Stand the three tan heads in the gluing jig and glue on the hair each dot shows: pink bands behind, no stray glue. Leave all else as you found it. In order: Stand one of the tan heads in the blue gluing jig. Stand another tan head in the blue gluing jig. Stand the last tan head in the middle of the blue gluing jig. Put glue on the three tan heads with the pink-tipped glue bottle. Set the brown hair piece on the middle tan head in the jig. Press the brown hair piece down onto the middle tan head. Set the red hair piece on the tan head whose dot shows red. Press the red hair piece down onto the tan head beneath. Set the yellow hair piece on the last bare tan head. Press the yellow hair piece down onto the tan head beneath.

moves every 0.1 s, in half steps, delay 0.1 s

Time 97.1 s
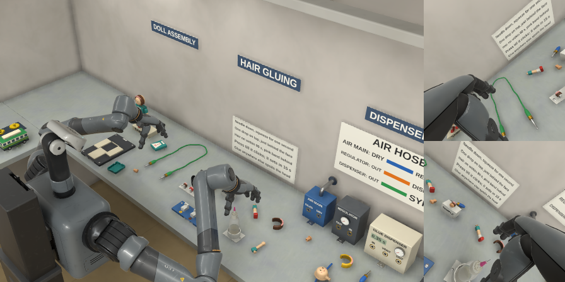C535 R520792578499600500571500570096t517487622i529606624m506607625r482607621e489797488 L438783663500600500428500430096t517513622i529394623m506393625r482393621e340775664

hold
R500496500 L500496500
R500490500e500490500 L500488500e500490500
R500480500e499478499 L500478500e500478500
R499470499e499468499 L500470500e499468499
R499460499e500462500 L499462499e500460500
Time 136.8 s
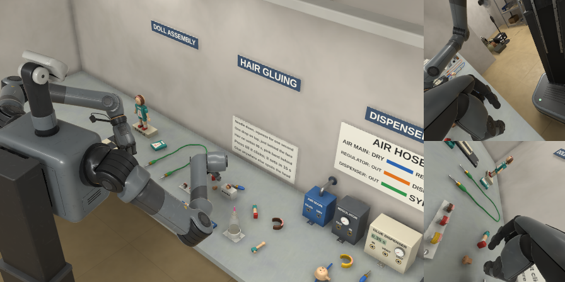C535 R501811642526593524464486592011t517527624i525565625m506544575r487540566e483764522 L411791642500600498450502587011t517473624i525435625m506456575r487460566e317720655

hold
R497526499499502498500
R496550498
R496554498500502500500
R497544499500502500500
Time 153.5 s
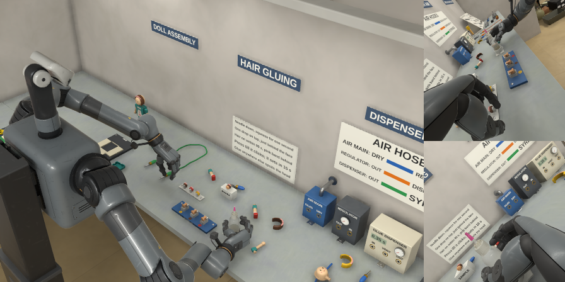C535 R516811575483514598599501517038t517519624i526573625m506573625r487540567e464753464 L454810640499600498412500547011t517473624i525435625m506456575r487460566e351728664

Rt500504500i499494500m500495500
Rt500504500i499494500m500495500
Rt500502500i500498500m500499500
Rt501507499i500497499m500498499r500500498
Rt501513497i500495498m500496498r500500497
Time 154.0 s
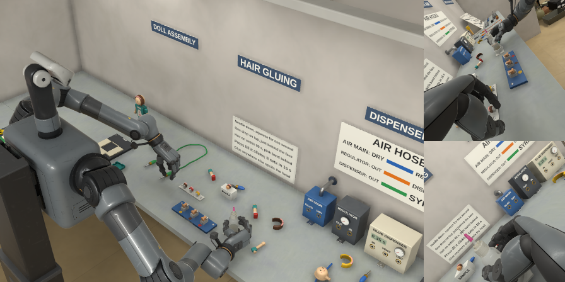C535 R516811575483514598599501517032t517520624i525568625m506569625r487540566e464753464 L454810640499600498412500547011t517473624i525435625m506456575r487460566e351728664

Rt501514497i500494498m500495498
Rt501514497i499492498m500493498r500500497
Rr500500497
Rr500500497
Rr500500497
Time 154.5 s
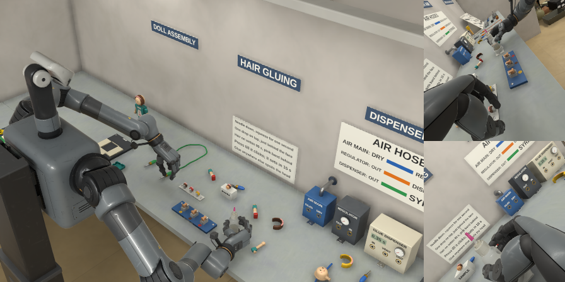C535 R516811575483514598599501517030t517522623i525568625m506569625r487540562e464753464 L454810640499600498412500547011t517473624i525435625m506456575r487460566e351728664

R500498500t501512498i499493499m500494498r500500497
R500490500t501509499i500494499m500495499
R500480500t501507499i500495499m500496499r500501498
R497474500t501506499i500496499m500497499
R497468500t501506499r500502499
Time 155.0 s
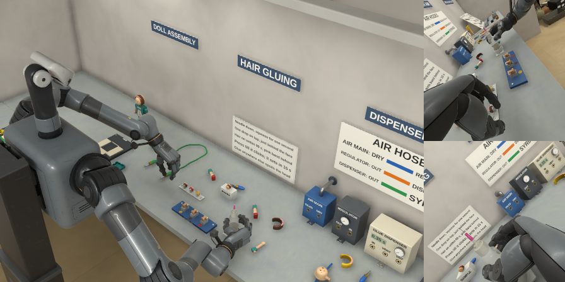C535 R516808575484514598599502516031t517521624i525568625m506569625r487541558e464751462 L454810640499600498412500547011t517473624i525435625m506456575r487460566e351728664

R493452504500498489500t500505499i500497499m500498499r500501501
R488440510499496477500r500500502
R479448519499494460500t500505500r500499503
R472462523500494448500t501504500i500498500
R468474525500492442500m500498500r500500502
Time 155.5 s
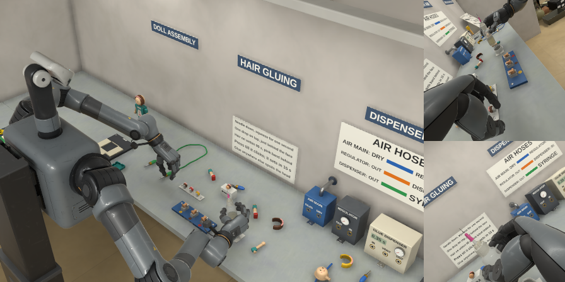C535 R512795578485520597595475520032t516520624i525568625m506569624r487541560e461750459 L454810640499600498412500547011t517473624i525435625m506456575r487460566e351728664

R467480526498492441500
R467482526500492439500m500499500r500500501
R467480526503492439500
R467482526506490439500
R468484525508490439500t500504499r500500501
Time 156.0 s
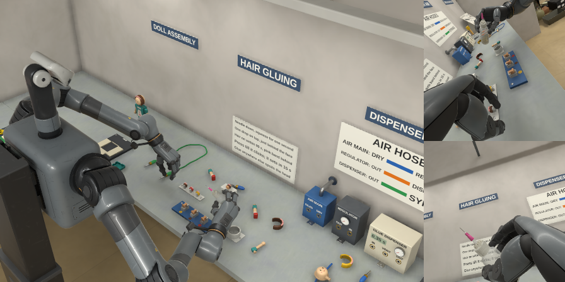C535 R503790585492527596564428526032t517520624i525568625m506569625r487541562e462754463 L454810640499600498412500547011t517473624i525435625m506456575r487460566e351728664

R468484525513492440500
R468484525514492442500
R468486525514490442500
R467488526511490442500
R470490526508492442500
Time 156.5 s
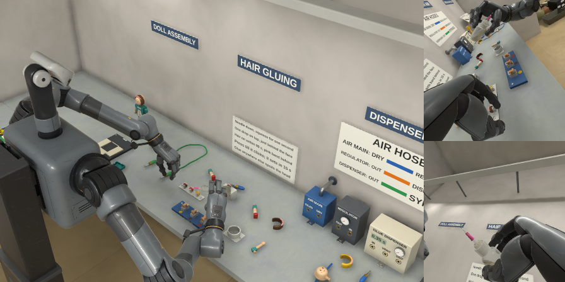C535 R495786592497519598513403519032t517520624i525568625m506569625r487541563e466759471 L454810640499600498412500547011t517473624i525435625m506456575r487460566e351728664

R470494526506494439500
R468498525504496438500e520498522
R468500525503496439500
R468504525500496439500
R468504525498496441500
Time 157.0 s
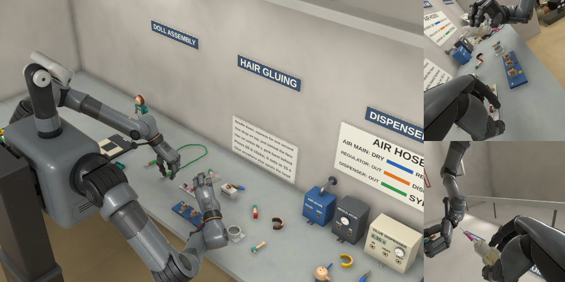C535 R486786600503516599457411515032t517520624i525568625m506569625r487541563e470759477 L454810640499600498412500547011t517473624i525435625m506456575r487460566e351728664

R468504525500496439500
R468504525500496439500
R468504525500498439500
R468504525500498439500
R468504525500496439500
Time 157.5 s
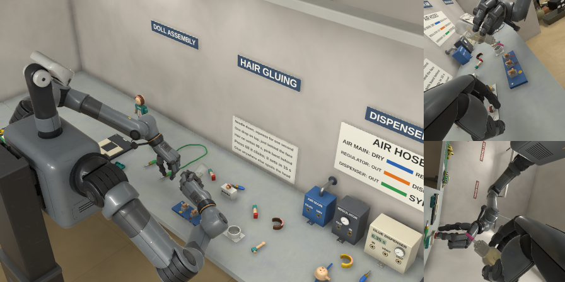C535 R478787607510512599415450514032t517520624i525568625m506569625r487541563e473758479 L454810640499600498412500547011t517473624i525435625m506456575r487460566e351728664

R469504523498496441500
R472508523499498446500
R475512520499498452500
R482522513499498466500
R490532507499498477500
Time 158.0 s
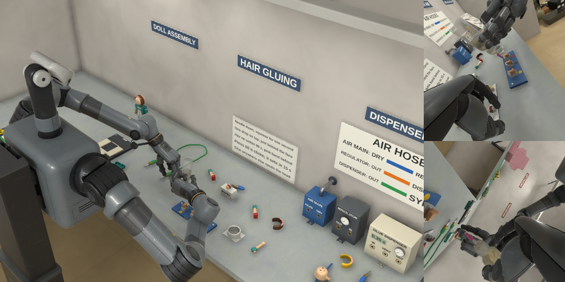C535 R471790612512508599401494513032t517521624i525569625m506569625r487541563e476757481 L454810640499600498412500547011t517473624i525435625m506456575r487460566e351728664

R494530503
R499520501
hold
R499502499
R499500499
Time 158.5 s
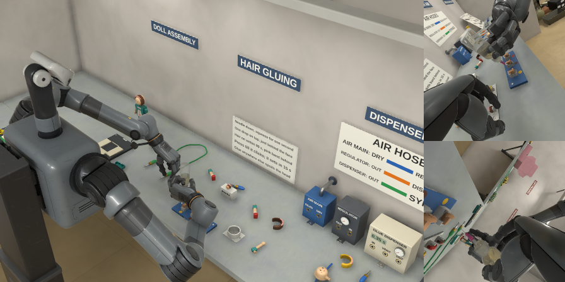C535 R470795613512507599401499512032t517521624i525569625m506569625r487541563e475759482 L454810640499600498412500547011t517473624i525435625m506456575r487460566e351728664

hold
R500500500
R501508501
R500516503
R500518503
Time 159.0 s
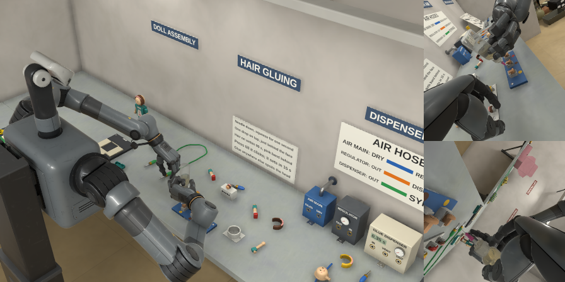C535 R471797613512507599401498512032t517521624i525569625m506569625r487541563e475759483 L454810640499600498412500547011t517473624i525435625m506456575r487460566e351728664

R500512500
R500506500
hold
hold
hold
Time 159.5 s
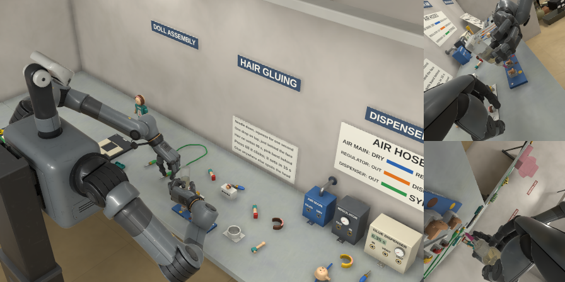C535 R471798613512507599401498512032t517521624i525569625m506569625r487541563e474760483 L454810640499600498412500547011t517473624i525435625m506456575r487460566e351728664

Rt500508499i500496499m500496499
Rt501512498i500494499m500494498r500500499
Rt501515497i500492498m500493497r500500497
hold
Rm500493498r500500497
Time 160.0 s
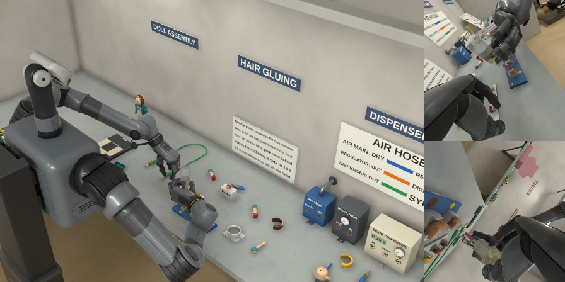C535 R471798613512507599401498512030t516522623i525568625m506568624r487541560e474760483 L454810640499600498412500547011t517473624i525435625m506456575r487460566e351728664

Rr500501497
hold
R501500496
R501498493
hold
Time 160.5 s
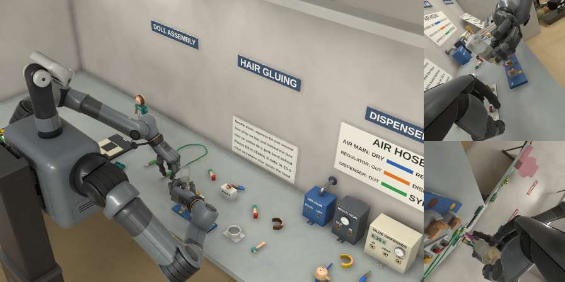C535 R471798613512507599401498512030t516522623i525568625m506568625r487542557e474760483 L454810640499600498412500547011t517473624i525435625m506456575r487460566e351728664

hold
hold
R500502503
R502502504
hold
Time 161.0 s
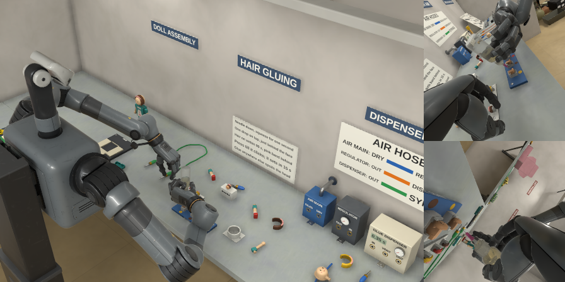C535 R471798613512507599401498512030t516522623i525568625m506568625r487542557e474760483 L454810640499600498412500547011t517473624i525435625m506456575r487460566e351728664

hold
hold
hold
hold
hold
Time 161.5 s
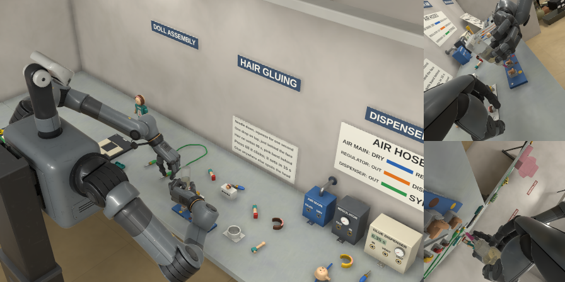C535 R471798613512507599401498512030t516522623i525568625m506568625r487542557e474760483 L454810640499600498412500547011t517473624i525435625m506456575r487460566e351728664

hold
hold
hold
R510484490t501511498i500494499m500495498r500501499
R522470477t501509499i500495499
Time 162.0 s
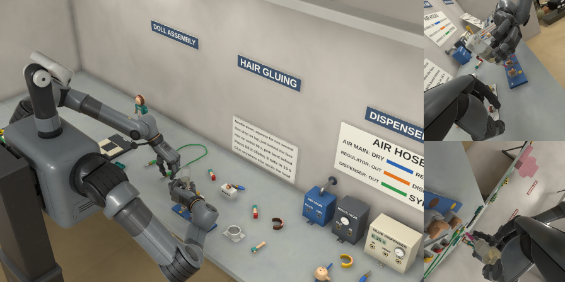C535 R472797612512507599401498512030t516522623i525568625m506568625r486542557e474759482 L454810641499600498412500547011t517473624i525435625m506456575r487460566e351728664

R533478465t501507499i500496499m500496499
R539494459t501506499m500497499r500499501
R530510468t500506499i500497499r500499502
R519516483t500505499m500498499r500499503
R508516494
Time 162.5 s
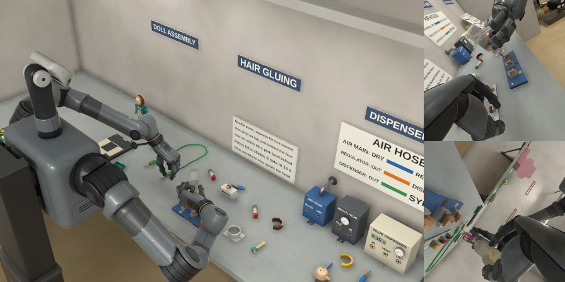C535 R480796604512507599401498512031t517521624i525568625m506568625r487542558e475755478 L454810640499600498412500547011t517473624i525435625m506456575r487460566e351728664

R503514497r500499502
R499508499t500505500r500499502
Rr500499502
R500500500
Rt500505499i500498500r500500501
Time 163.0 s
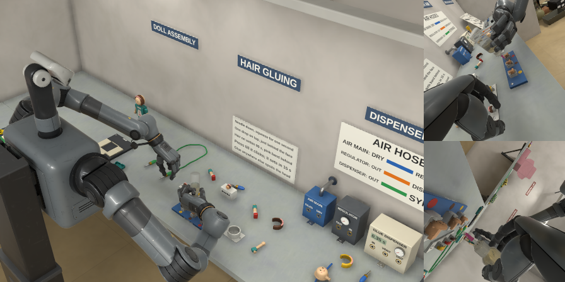C535 R480798604512507599401498512031t516520624i525568625m506569624r487541561e475756478 L454810640499600498412500547011t517473624i525435625m506456575r487460566e351728664

Rt501507499i500497500r500500501
Rt501511498i500495499m500496499
Rt501515497i500492498m500493498r500501498
Rt501515497r500500497
Rt501515497r500500497
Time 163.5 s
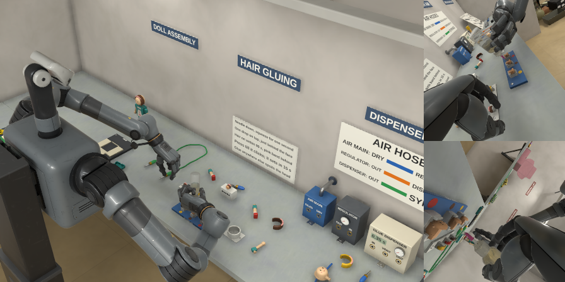C535 R480798604512507599401498512030t516522624i525568625m506568624r487541560e475756478 L454810640499600498412500547011t517473624i525435625m506456575r487460566e351728664

Rr500501497
Rr500501498
hold
hold
Rr500501499
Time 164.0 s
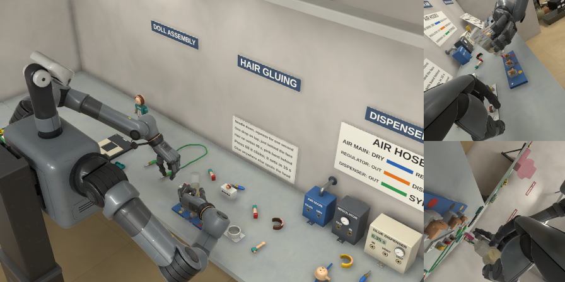C535 R480798604512507599401498512030t516522624i525568625m506568624r487542558e475756478 L454810640499600498412500547011t517473624i525435625m506456575r487460566e351728664

hold
hold
hold
hold
hold
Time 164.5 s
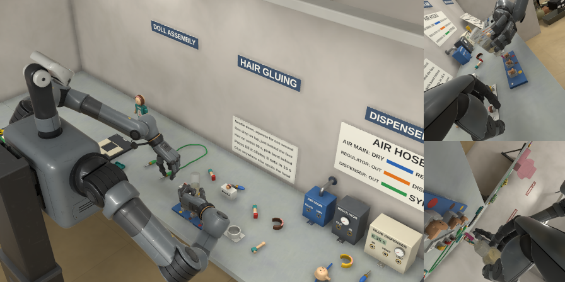C535 R480798604512507599401498512030t516522624i525568625m506568624r486543557e475756478 L454810640499600498412500547011t517473624i525435625m506456575r487460566e351728664

R511484488t501512498i500494499m500495499
R522470477t501509498i500495499m500496499
R533478465t501508499e509468479
R539496459t501507499i500496499m500497499r500499501e507476484
R532510469t501506499r500499502e501490493
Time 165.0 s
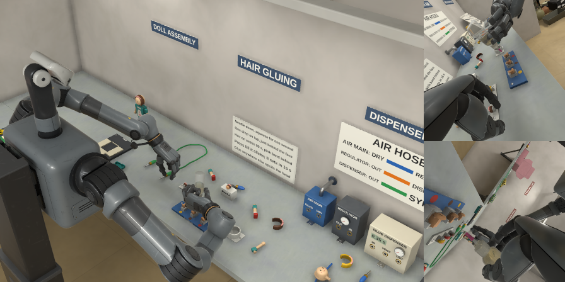C535 R487795597512508599401498512030t517521624i525568625m506569625r486543557e476750474 L454810640499600498412500547011t517473624i525435625m506456575r487460566e351728664

R519518483t500506499i500497499e499500499
R507518493t500505499m500498499r500499503
R501514499
R500508500i500497500r500499502
Rr500500502
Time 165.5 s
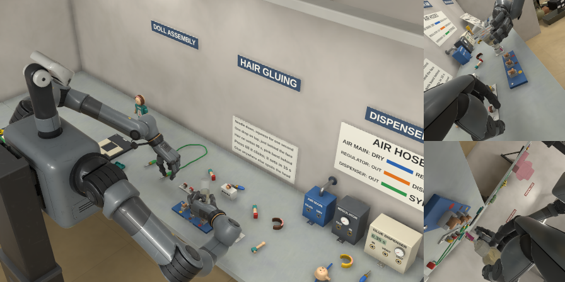C535 R489799595512507599401498512031t517521624i525568625m506569624r487541560e476751475 L454810640499600498412500547011t517473624i525435625m506456575r487460566e351728664

Rm500498500
Rt500505500
Rt500506499i500496499m500497499
Rt501511498i500494498m500495498
Rt501515497i500492498m500493498r500500498
